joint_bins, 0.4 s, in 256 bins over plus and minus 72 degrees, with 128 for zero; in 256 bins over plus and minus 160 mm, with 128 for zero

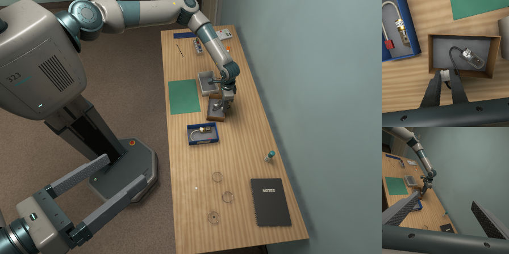R joints 60 25 -18 105 -78 84 -47, 596 -55 1448, 5 95 -32, 90 10 42, 128. L joints 49 71 -73 89 -100 62 -122, 529 555 923, 8 -7 -99, -66 75 -10, 19. Torso joints 906. Camera 798 -63 1864, -32 38 -87, 78 62 -1

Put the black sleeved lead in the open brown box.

128 128 128 128 128 128 128 255 129 128 125 136 122 133 93 30 128
